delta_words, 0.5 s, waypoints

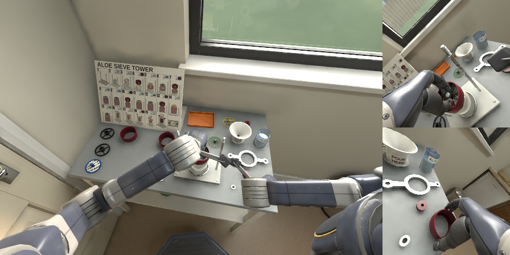R 254 654 210, 0 100 0, 87 0 50, 82, tips 15 -3 125, 24 94 125, 6 95 125, -10 40 66, -21 39 59. L 29 549 315, 1 100 6, -30 6 -95, 15, tips 15 -32 124, 24 -62 126, 7 -61 124, -10 -43 56, -22 -42 51. Base. Head -5 52. Camera 683, 0 78 62, 100 0 0

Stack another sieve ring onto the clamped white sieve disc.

R up 2 close 26t500511500i500490500m500490500r500500498l500500498 L right 1 up 19 near 1 ccw 1 open 6t500502500i500497500m500497500r500500500l501501501 B500500500
